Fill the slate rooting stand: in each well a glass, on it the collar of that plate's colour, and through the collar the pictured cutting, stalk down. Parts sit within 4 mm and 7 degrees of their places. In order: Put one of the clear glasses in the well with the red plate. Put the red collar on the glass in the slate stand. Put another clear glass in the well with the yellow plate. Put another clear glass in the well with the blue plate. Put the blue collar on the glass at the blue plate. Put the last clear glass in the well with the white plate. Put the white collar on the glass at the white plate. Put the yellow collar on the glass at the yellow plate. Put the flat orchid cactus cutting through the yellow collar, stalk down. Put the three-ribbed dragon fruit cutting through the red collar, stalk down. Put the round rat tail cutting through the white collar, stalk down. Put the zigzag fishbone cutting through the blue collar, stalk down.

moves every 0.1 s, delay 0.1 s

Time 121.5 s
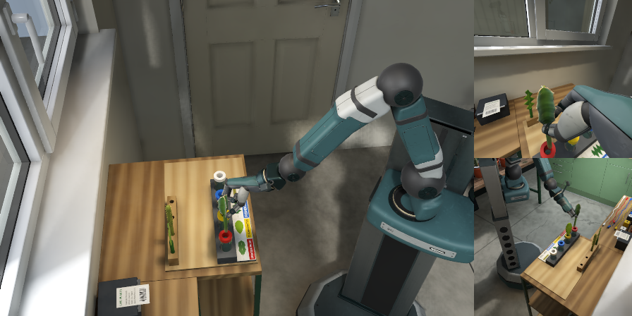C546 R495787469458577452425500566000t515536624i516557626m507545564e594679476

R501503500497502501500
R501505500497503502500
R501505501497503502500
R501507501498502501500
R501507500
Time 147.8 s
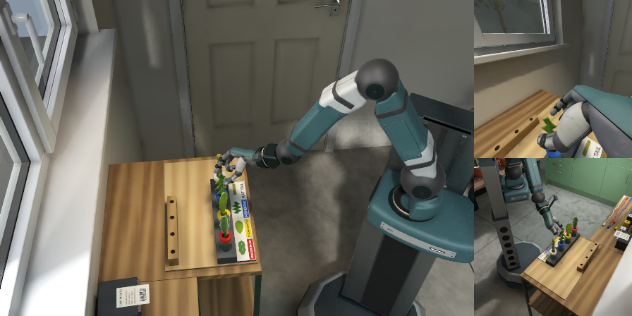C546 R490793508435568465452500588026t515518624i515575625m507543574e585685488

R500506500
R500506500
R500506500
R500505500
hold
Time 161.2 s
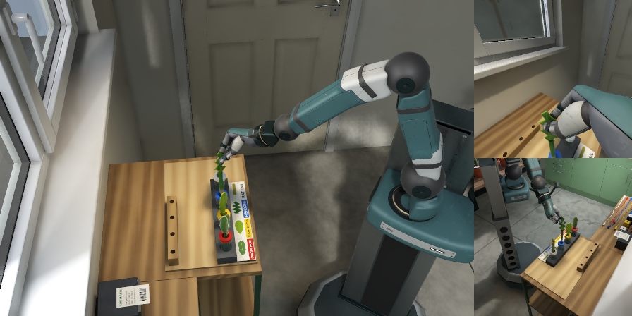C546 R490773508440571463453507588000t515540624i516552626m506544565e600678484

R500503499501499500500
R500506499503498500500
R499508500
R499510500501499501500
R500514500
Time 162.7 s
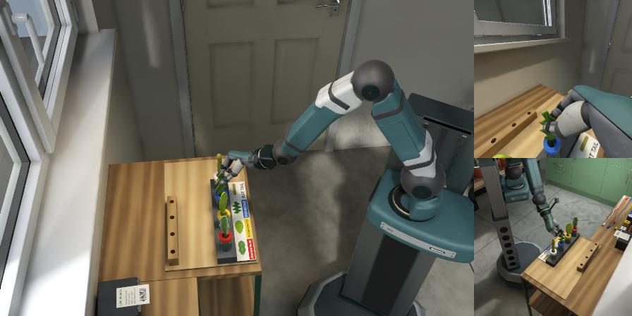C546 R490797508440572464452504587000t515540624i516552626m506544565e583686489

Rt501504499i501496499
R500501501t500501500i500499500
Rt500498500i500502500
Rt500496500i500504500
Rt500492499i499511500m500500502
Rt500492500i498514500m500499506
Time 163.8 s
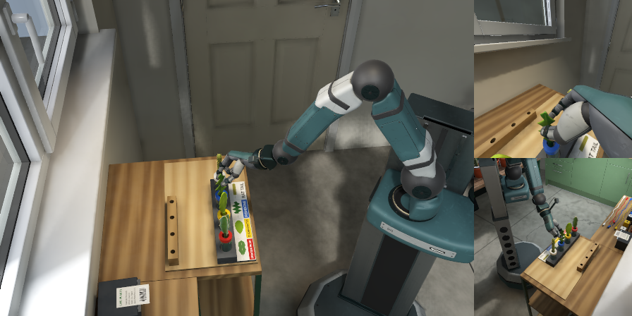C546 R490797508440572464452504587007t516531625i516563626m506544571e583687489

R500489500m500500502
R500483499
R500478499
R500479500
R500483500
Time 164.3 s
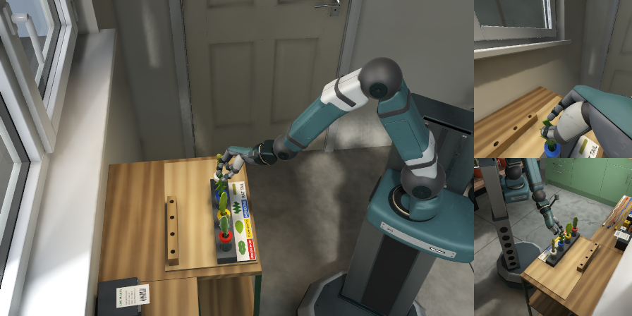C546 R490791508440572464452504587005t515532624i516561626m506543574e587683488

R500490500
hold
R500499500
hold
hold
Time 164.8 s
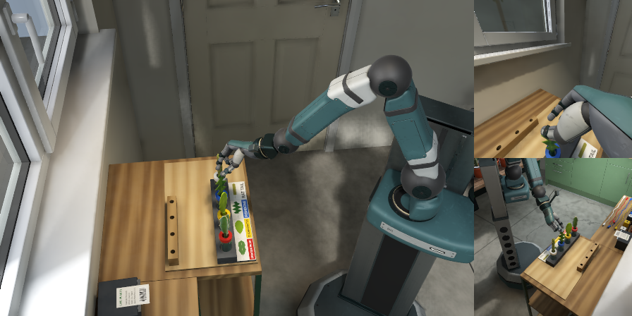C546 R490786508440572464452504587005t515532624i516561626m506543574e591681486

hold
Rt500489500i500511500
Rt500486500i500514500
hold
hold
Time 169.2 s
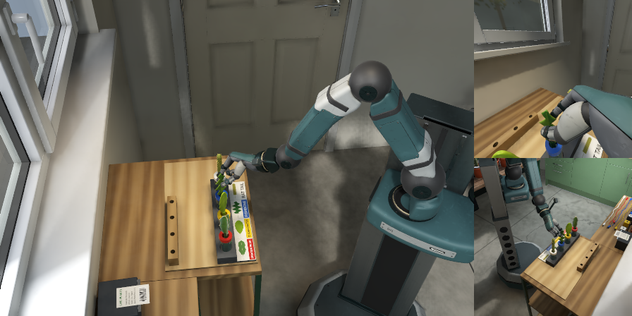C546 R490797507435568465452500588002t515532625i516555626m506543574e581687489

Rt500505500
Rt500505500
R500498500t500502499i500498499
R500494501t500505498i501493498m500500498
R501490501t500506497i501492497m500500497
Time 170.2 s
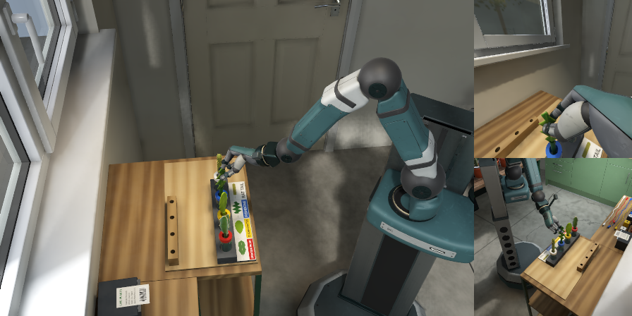C546 R490790508435568465452500588000t515537624i517550625m506543570e587684488

R500477500m500500497
R500476500
R500477500
R500480499m500501498
R500485499
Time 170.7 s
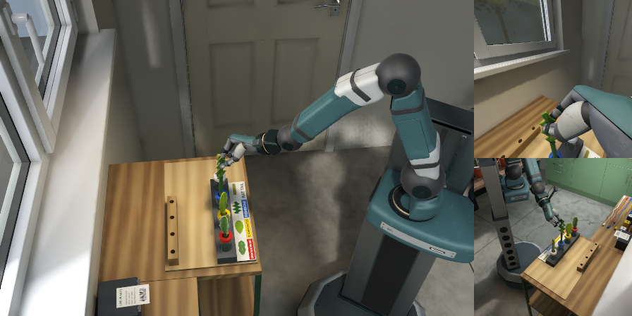C546 R490778508435568465452500588000t515537624i517550625m506543566e596679485

hold
hold
hold
R498502501499501499500
R498504502498501497500
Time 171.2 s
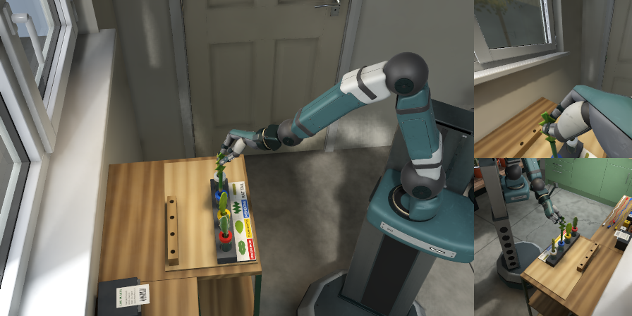C546 R490774508435568465452500588000t515537624i517550625m506544565e599678484

R498507502498501497500
R499509501
R499513500
R500516500
R500523500
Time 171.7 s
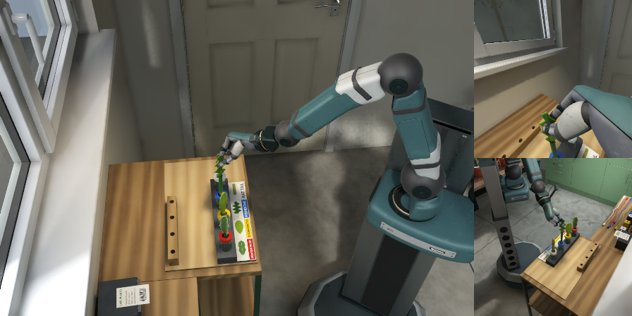C546 R490778509437569464453504588000t515537624i517550625m506544565e596679485

R500528500
R500531500
R500529500
R500523500
R500517500
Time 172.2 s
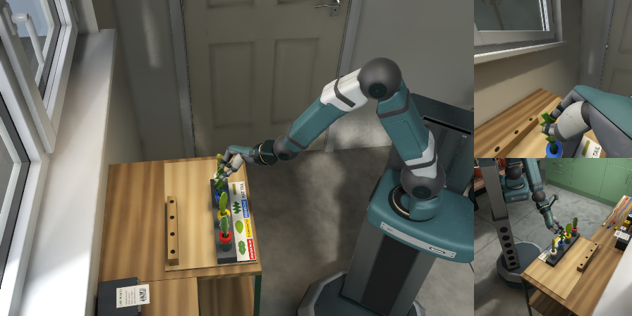C546 R489793509437569464453504588000t515537624i517550625m506544565e585685488

R501509500
hold
hold
hold
Rt501505499i501495499
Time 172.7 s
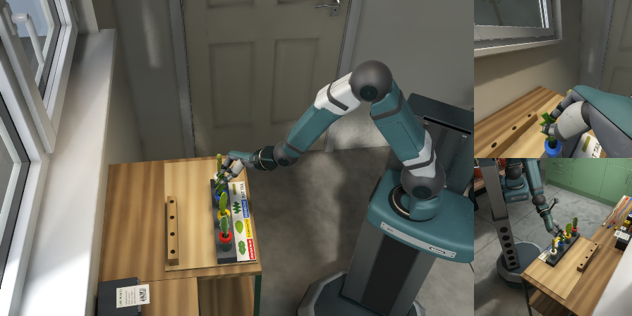C546 R490797508437569464453504588000t515537624i517550625m506544565e582687489

Rt500502500i500498500
R500500500t500499500i500501500
Rt500497500i499504500
Rt500495500i499505500
Rt500491500i498513500m500499504
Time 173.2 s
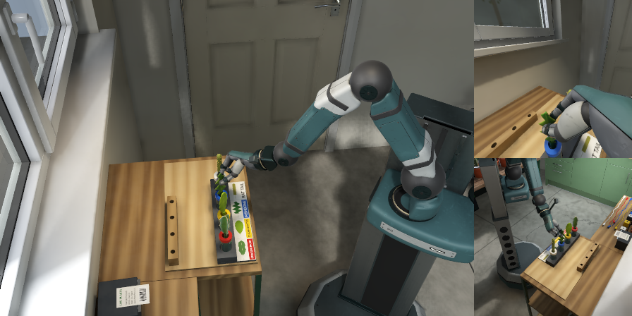C546 R490797509437569464453504588000t515535624i517552625m506544565e582687489

Rt500495500i499511500m500500502
Rt500499500i499508500m500498505
Rm500498504
Rm500498504
R500499500m500500502
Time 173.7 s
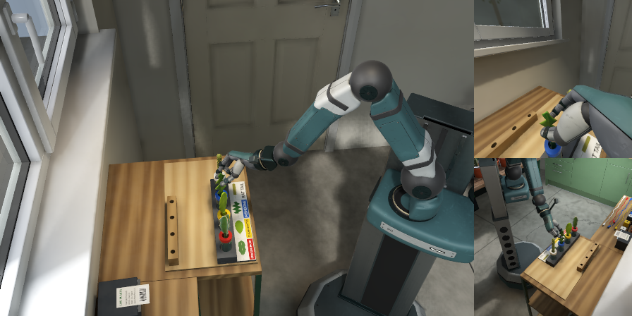C546 R490797509437569464453504588007t515530624i515563625m506542570e582687489

R500493500m500500502
R500486500m500501502
R500480500
R500477500
R500481500m500501501
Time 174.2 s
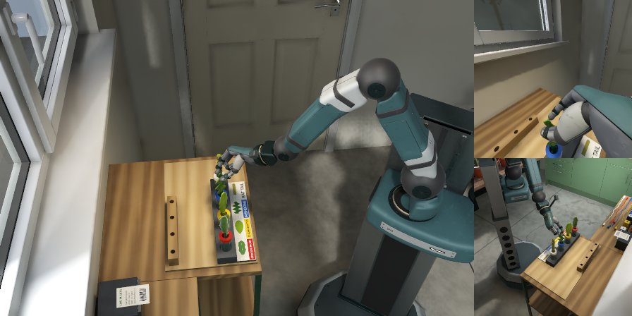C546 R490791509437569464453504588007t515531624i515564625m506543573e586685488

R500486500
hold
hold
R500500500
hold
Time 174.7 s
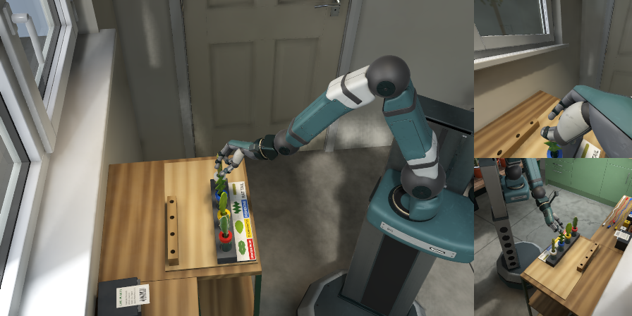C546 R490786509437569464453504588008t515531624i515564625m506543574e590682487

R501499499t500493500i500506500
R508495498t500482500i500518500
R517491496t500474500i499525500
R525487494i500520500
R529485493499501500500
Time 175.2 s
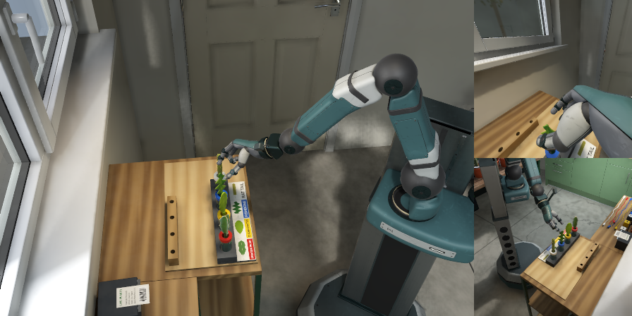C546 R494783508437569464454503589037t515512625i515583626m506543574e594680486

R525487493
R517491495500500499500
R508496497
R502499499
hold
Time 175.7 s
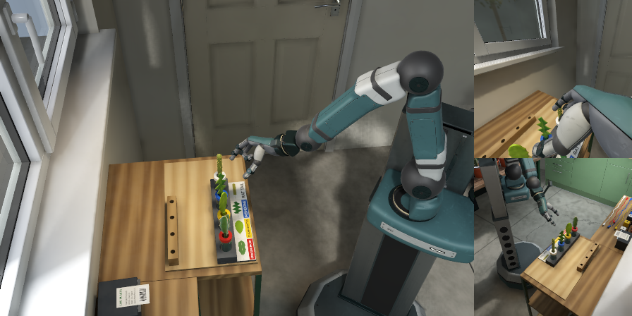C546 R504778505437569464454504589048t515504624i515589625m506543574e606675482

hold
hold
hold
hold
hold
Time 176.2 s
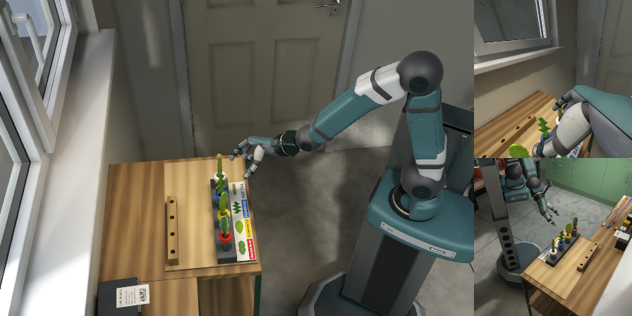C546 R504778505437569464454504589048t515504624i515589625m506543574e606675482

hold
hold
hold
hold
hold
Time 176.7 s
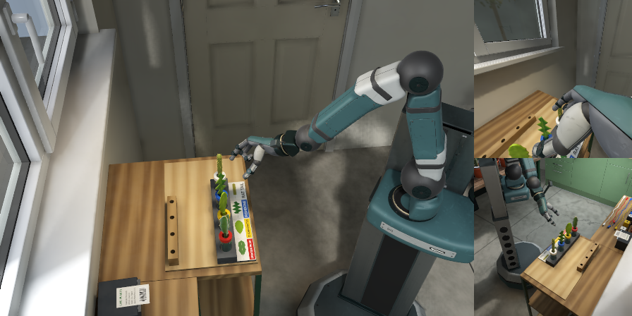C546 R504778505437569464454504589048t515504624i515589625m506543574e606675482

done
